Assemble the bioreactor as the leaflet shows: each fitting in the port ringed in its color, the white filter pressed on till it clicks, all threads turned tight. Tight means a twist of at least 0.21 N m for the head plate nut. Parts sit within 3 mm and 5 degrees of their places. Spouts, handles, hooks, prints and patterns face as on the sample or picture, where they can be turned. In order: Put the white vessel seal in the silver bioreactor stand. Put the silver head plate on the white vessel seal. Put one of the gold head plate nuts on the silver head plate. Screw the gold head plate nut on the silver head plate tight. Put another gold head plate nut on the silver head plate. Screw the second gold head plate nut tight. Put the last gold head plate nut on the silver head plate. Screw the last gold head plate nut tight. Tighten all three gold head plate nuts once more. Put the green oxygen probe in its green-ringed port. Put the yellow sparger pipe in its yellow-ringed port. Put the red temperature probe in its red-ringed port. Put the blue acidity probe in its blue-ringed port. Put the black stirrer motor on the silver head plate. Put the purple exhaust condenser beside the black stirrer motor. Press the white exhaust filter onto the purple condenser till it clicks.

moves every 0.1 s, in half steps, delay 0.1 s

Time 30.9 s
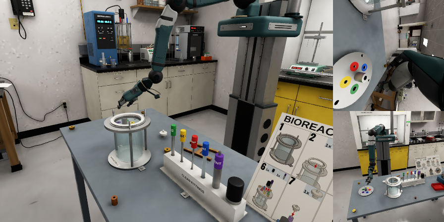C521 R441591505448575542435497424029t515516624i515577625m506543574e509465510

R498550514
R501532504
hold
R500502500500500500500
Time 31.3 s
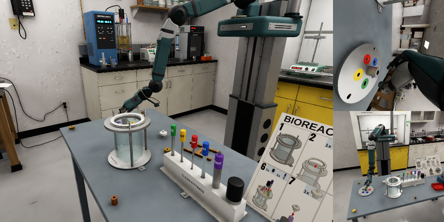C521 R440602509446571545436500423029t515516624i515577625m506543574e511478513

hold
hold
R502502500
R500514500
R498528498
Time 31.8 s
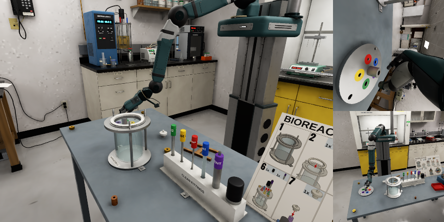C521 R440603509446571545436500423029t515516624i515577625m506543574e511478513

R500536498
R500538498
R500534498
R502528500
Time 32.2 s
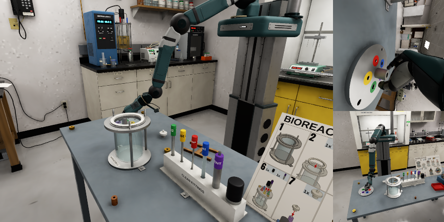C521 R440611509446571545436500423029t515516624i515577625m506543574e514486513

R502516500
hold
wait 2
R498498498t500506500i500495500
hold
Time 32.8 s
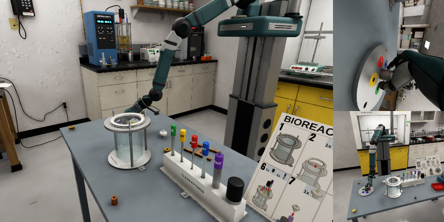C521 R440613509446571545436500423029t515516624i515577625m506543574e516491514

Ri500495500
Rt500504500i500495500
Rt500504500i500495500
Ri500494500
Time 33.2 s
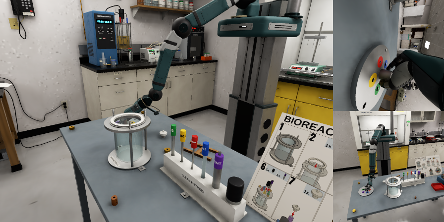C521 R439613509446571545436500423020t515522624i515572626m506543574e516491513

Rt500504500i500494500
Rt500499500i500494500
Rt500503499i500496499
Rt501512497i502488496m500500498
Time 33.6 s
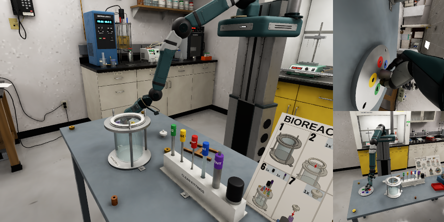C521 R439613509446571545436500423015t515524624i515566626m506543574e516491513

Rt502520494i503481493m500500497
Rt502523493i503479492m500500497
R502494500m500500497
R500488500m500500497
R498486500496504497500m500500497
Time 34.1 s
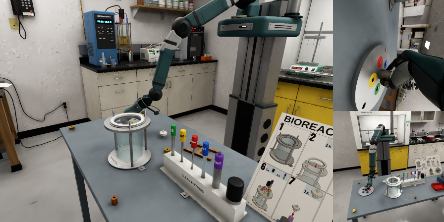C521 R440613509446571545436500423013t516526624i515564625m506543570e516491513

R496488501491508489500m500500497
R496490501484514484500
R494488501482518482500m500500497
R496490502479520480500
